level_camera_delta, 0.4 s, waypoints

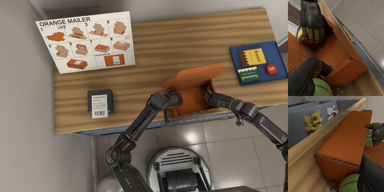R 366 998 270, -3 64 77, -98 12 -13, 3, tips 18 41 123, 21 59 124, 5 59 124, -13 59 121, -27 60 109. L 150 1002 212, -13 98 13, -97 -9 -24, 4, tips 15 -40 122, 20 -58 123, 4 -59 124, -13 -59 122, -27 -59 109. Base. Camera 1026, 1 97 24, 100 -1 0

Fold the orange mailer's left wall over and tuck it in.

R501511500502500500497t502534480i499481492m500492495r500498499l500501500 L499497501510503475497t506463478i500521491m500509496r501505498l500502499 B500500500
